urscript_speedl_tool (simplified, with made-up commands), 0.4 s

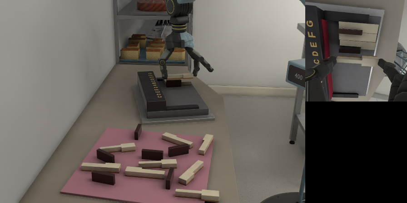R 109 501 1508, 3 100 1, 99 -3 16, 105, tips 0 -62 176, 30 126 155, 0 66 179, -30 126 155. Base. Camera 610, 0 39 92, 100 0 0

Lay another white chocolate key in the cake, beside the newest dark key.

speedl(in_tool([-0.006, 0.000, 0.025, 0.01, -0.02, -0.02]), a=5)
rq_move(104)
set_thumb([0.000, 0.000, 0.000])
set_index([0.000, 0.000, 0.000])
set_middle([0.000, 0.000, 0.000])
set_ring([0.000, 0.000, 0.000])
set_base([0.000, 0.000, 0.000])
